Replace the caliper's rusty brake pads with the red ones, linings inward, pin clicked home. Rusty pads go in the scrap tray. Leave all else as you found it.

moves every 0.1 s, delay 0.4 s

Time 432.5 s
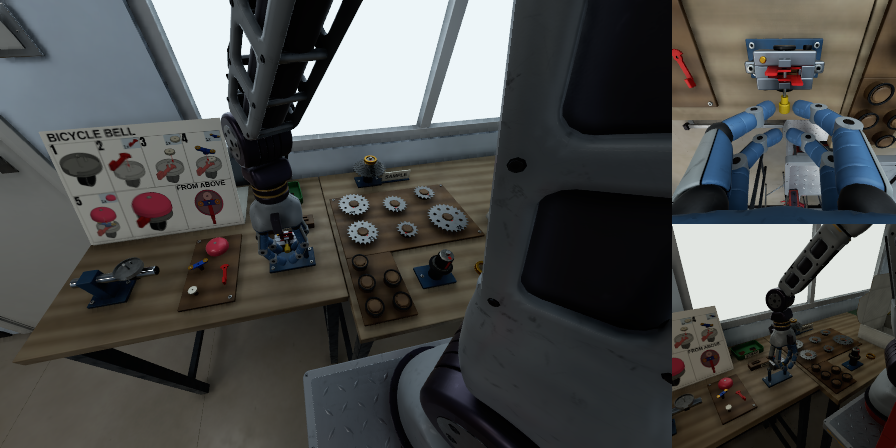C547 R475602321503599489597500523018t519483646i518518646m482510646r482489645e521472280

hold
Rt500501500i500499500m500498500r500502500
Rt500504500i500496500m500495500r500505500
hold
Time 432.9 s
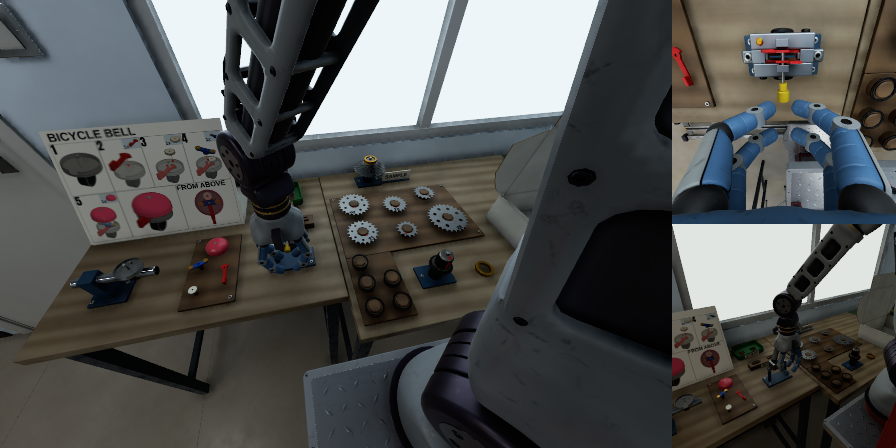C547 R476603317500600499598500522016t518484646i518516647m482516647r482484646e524470275

Rt500504500i500496500m500495500r500505500
Rt500504500i500496500m500495500r500505500
Rt500504500i500496500m500495500r500505500
Rt500504500i500496500m500495500r500505500
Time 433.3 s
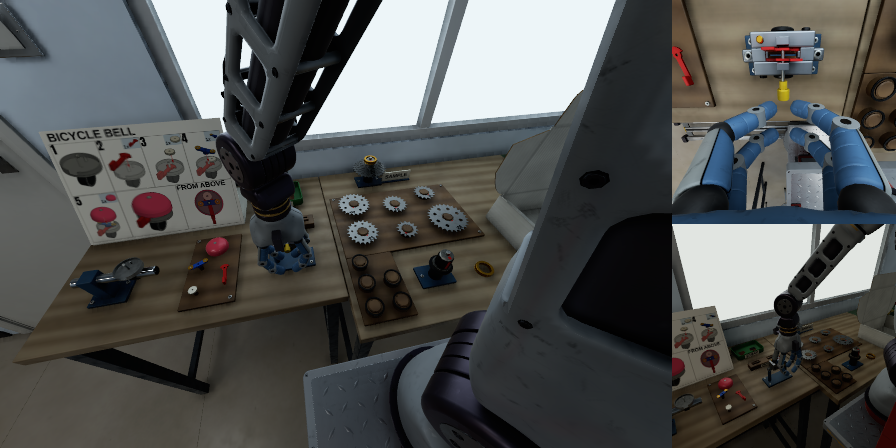C547 R476603316500600500598500522014t518485646i518515646m482514647r482485647e524470274

Rt500504500i500496500m500495500r500505500
R500500501t500504501i500496501
R499500504t501500500i500499500m500497499r500502499
R499500507t500513493i500481490m500479489r500521489
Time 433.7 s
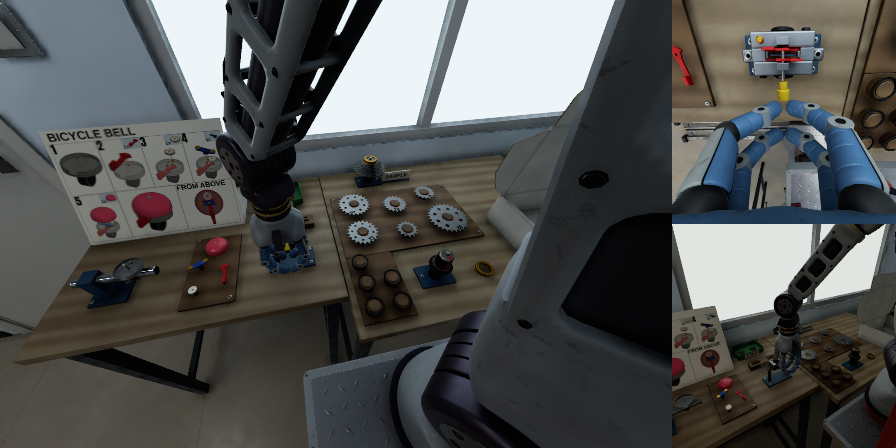C547 R476603316500600500598500522003t518491646i518510646m482508647r482492647e524470274

R498500509t500528482i500461472m500460471r500540471
R497500511t500541465i500448445m500447443r500553443
R496499513t501542461i500447438m500446435r500554435
R496499513i500447439r500554436
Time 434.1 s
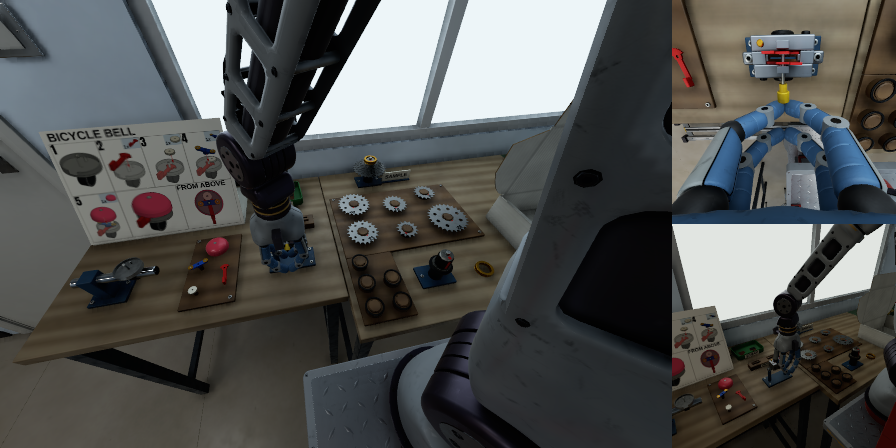C547 R476603317500600500598500522000t518494647i518508647m482507648r482493648e524470275

R497499509t502539463m500447436r500553437
Rt502539464m500447437r500553438
R497499507
hold
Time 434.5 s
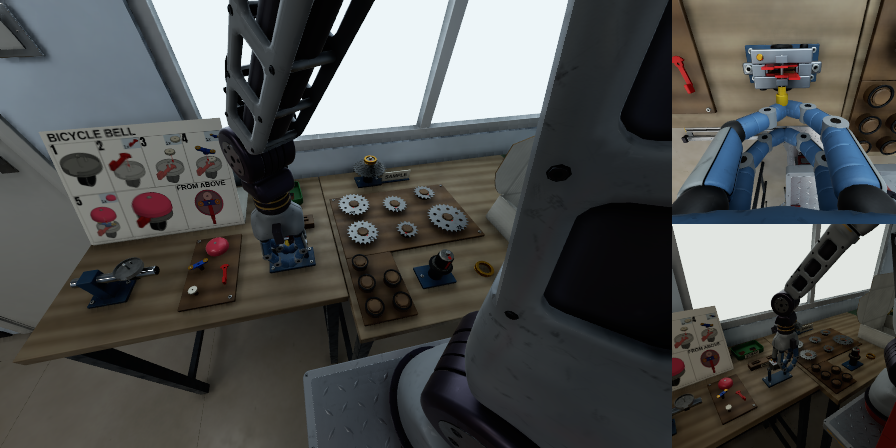C547 R475603320501600499598500522000t517498644i518506646m482504646r482496646e523471277

R497499506t501537467i500447443m500448441r500552442
R498499502t501534473i500450453m500451451r500550451
R499499498t501531476i500453458m500453457r500547457
R499499497t501522485i500462472m500463471r500537471
R500499497t501503497i500487492m500488492r500512492
R500499498t501488502i500507500m500509500r500491500
